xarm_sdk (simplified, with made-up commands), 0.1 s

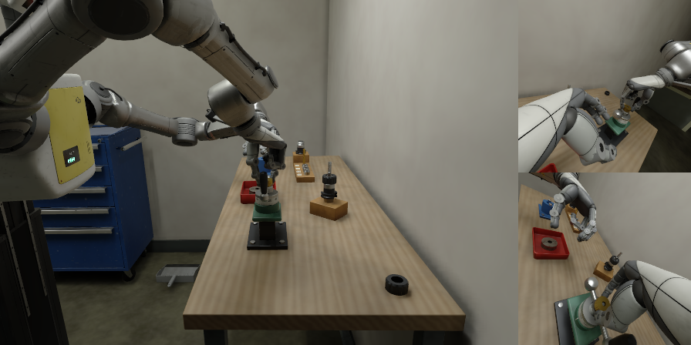R 603 -78 160, 0 0 -100, 83 56 0, 12, tips 15 31 134, 17 71 135, 7 47 75, -11 44 66. L 591 106 190, -46 -67 -58, -83 56 0, 47, tips 13 -19 134, 26 -82 135, 6 -83 135, -11 -43 71. Camera 523 -889 413, 7 96 -28, 100 -9 -3
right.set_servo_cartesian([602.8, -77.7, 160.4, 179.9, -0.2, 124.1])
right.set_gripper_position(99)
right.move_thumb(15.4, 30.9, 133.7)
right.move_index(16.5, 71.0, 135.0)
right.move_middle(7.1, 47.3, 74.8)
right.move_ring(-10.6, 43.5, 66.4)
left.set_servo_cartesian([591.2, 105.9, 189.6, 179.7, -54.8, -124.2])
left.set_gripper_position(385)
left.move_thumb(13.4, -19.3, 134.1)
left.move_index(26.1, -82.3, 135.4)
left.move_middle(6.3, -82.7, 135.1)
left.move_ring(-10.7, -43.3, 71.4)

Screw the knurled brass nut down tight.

right.set_servo_cartesian([603.1, -76.9, 160.7, 180.3, 0.1, 108.2])
right.set_gripper_position(0)
right.move_thumb(16.0, 46.8, 129.3)
right.move_index(18.4, 56.9, 130.5)
right.move_middle(7.1, 47.3, 71.8)
right.move_ring(-10.6, 44.5, 63.4)
left.set_servo_cartesian([590.9, 106.8, 189.8, 179.8, -54.9, -124.2])
left.set_gripper_position(384)
left.move_thumb(13.6, -19.1, 134.1)
left.move_index(25.4, -81.9, 135.3)
left.move_middle(6.3, -82.8, 135.1)
left.move_ring(-10.7, -43.2, 70.7)
